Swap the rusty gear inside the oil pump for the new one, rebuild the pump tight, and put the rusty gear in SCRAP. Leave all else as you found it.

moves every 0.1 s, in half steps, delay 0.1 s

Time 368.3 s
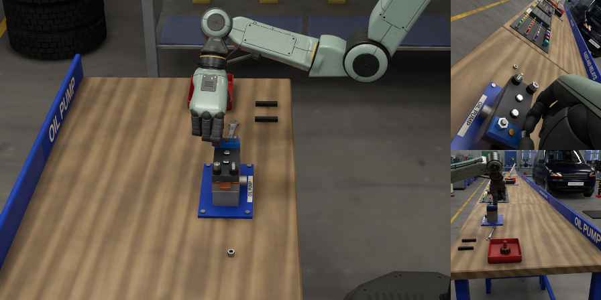C534 R491736609500600500481500402000t522542628i527568630m508552584r486548575e576691625

R503500500500552500500t504518491m500500496r500501497
R502500501500556500500m500500496r500501497
R502502501500556500500
R502502501502558501500m500501497r500501497
R502502501502558501500
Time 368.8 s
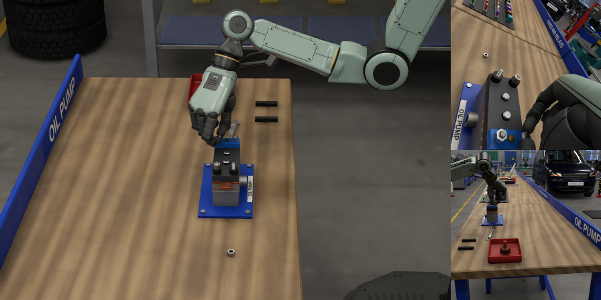C534 R491736610500600499438500422000t519543628i526569631m508552578r486549570e591696622

R502502501500558500500
R501502498500546500500t507518490m500501499r500502499
R501502498
hold
hold
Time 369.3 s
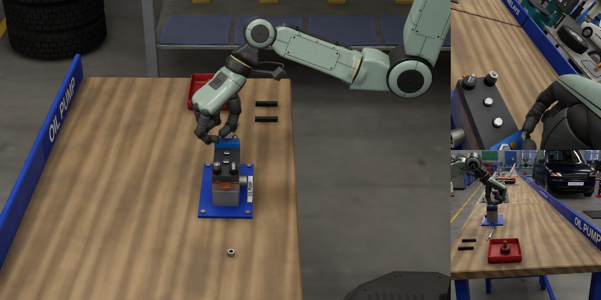C534 R492736610500600500414500449000t518542628i526569631m508554576r486552568e598698620

R501500498t505510495i501491495
R500500500500502500500t499500500i500499500
R500498503t500499500i500501500
R502496504t500499500
R501496506t501498500i500501500
Rt500498500i500501500
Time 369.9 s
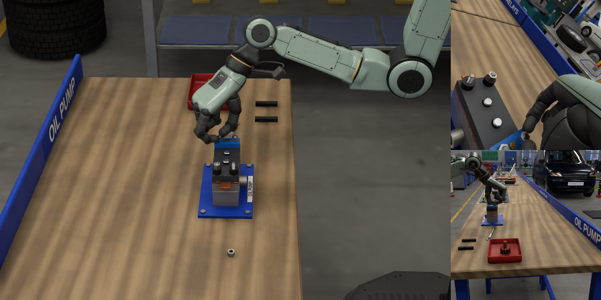C534 R492735611500600500414500450002t517542628i526570631m508554576r486552568e598698620

Rt500495500i499505499m500500501r500499501
Rt502495500i498507499m500499506r500498505
Rt503497500m500498509r500499506
R501490498t503499500i499502500m500498509r500499506
R501476498m500500507r500499506
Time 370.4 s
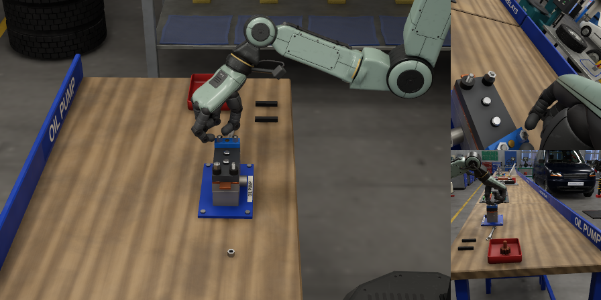C534 R492735611500600500414500450010t520536628i524578630m508552583r486550573e598698620

R501466486500494500500t502500500i500499500r500498505
R500460466500486500500r500499504
R502472440500474500500m500500501
R504490416500464500500m500500501
R505502405500460500500
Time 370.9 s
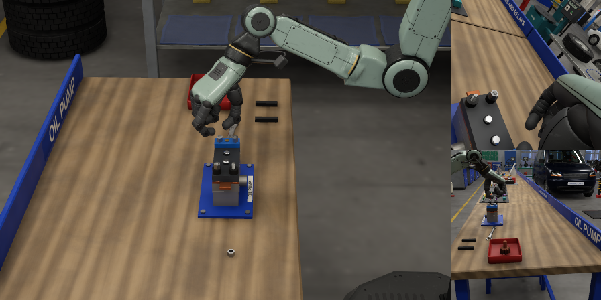C534 R492727601500600500422500438010t522536628i524577630m508552589r486549579e593697619

R504502402500460500500
R504502402498460499500
R505502405498460499500
R505502405498460499500
R506504403498460499500
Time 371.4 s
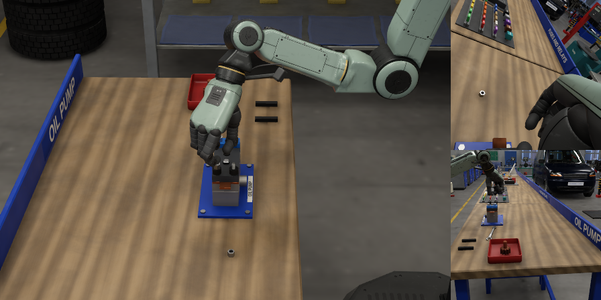C534 R493727574500600501451501413010t522536628i524577630m508552589r486549580e584694613

R504502402497460500500
R503502404497460500500
R504512409497460500500
R504528416499464502500
R502552442500476500500
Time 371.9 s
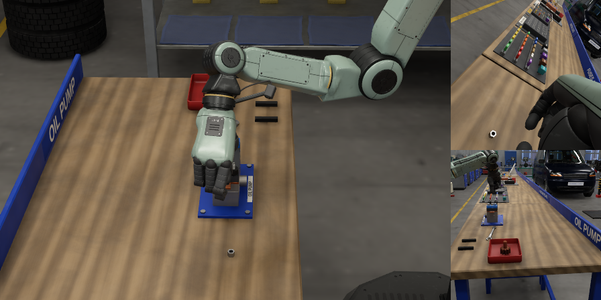C534 R495730548500600500488500401010t522536628i524577630m508552589r486549580e573689603

R500578476
R501586498
R500578503
R499560504
R499544502499500502500
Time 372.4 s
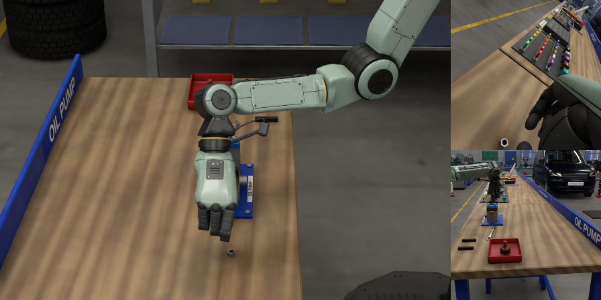C534 R495750543501600501495501400010t522536628i524577630m508552589r486549580e572688602

R500526500
hold
hold
R506508495500496500500
R514520488500492500500
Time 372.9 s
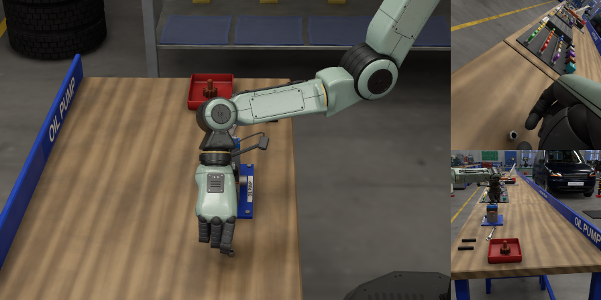C534 R495755543500600500495500400010t522536628i524577630m508552589r486549580e572688601

R511526488500492500500
R505528494
R500522500
R500516503
hold
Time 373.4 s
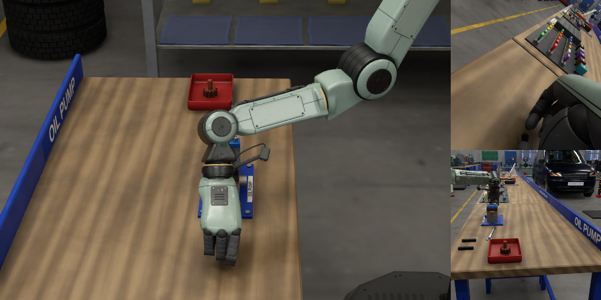C534 R497761541500600500500500400010t522536628i524577630m508552589r486549580e571687600

hold
R501500498
hold
hold
hold
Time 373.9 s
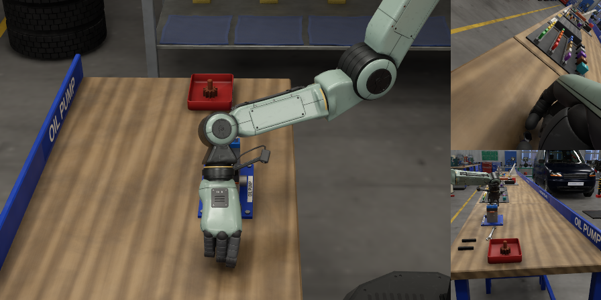C534 R497762541500600500500500400010t522536628i524577630m508552589r486549580e571687600

Rt500503500i500497500
Rt500504500i500495500
hold
Rt500502500i501495500
Ri501495500
Rt500501500i501495500
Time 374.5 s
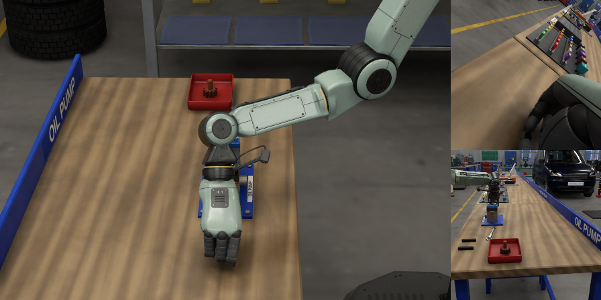C534 R497762541500600500500500400002t522540629i524570631m508552589r486549580e571687600

Rt500499500i500499500
Rt500501499i500499499m500500498r500500498
Rm500500496r500500496
Rt500503499i500497499
Rm500500496r500500497
Rm500500497r500501497
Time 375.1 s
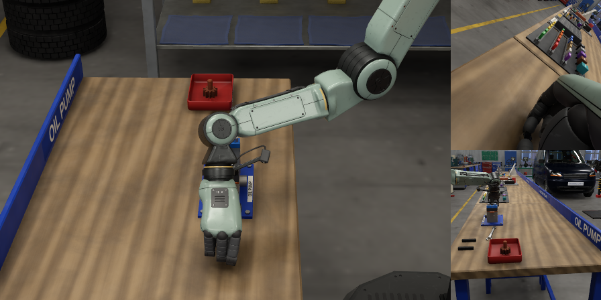C534 R497762541500600500500500400002t522540628i524569631m508552586r486549576e571687600

hold
R500496500
R500492500
R500482500
R500472500
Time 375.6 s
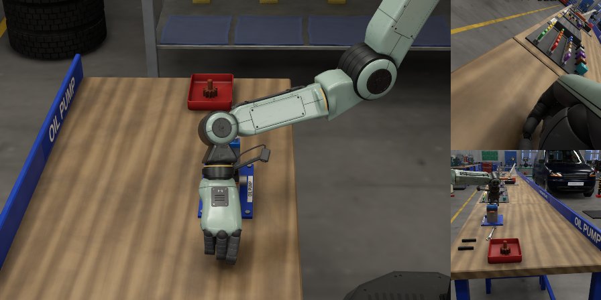C534 R497761541500600500500500400002t522540628i524568631m508552583r486550573e571688601

R500460500
R499444502
R499428502
R500416500
R500410503
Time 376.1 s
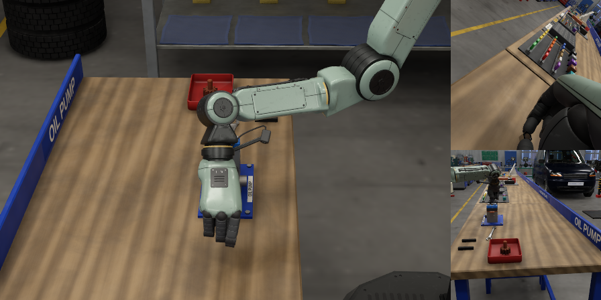C534 R497745541500600500500500400002t522540628i524568631m508552583r486550573e573689601

R500410510
R501430533498504499500
R503460564498510499500
R504484587501512498500
R504494594501512498500
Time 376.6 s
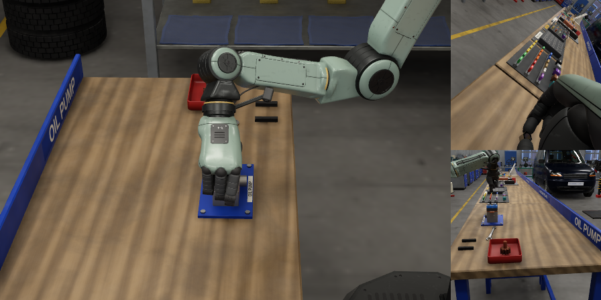C534 R498727551499600499495499400002t522540628i524568631m508552583r486550573e575690606

R504500594501512498500
R504500594501512498500
R504504587501510498500
R504508577501510498500
R502516556
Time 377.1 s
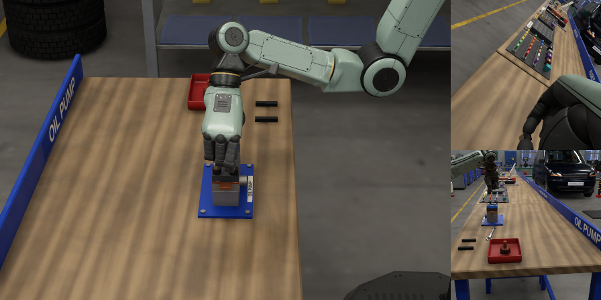C534 R499727576500600499484499401002t522540628i524568631m508552583r486550573e581694615

R499522532502504501500
R501522513
hold
R500502500501500498500
hold
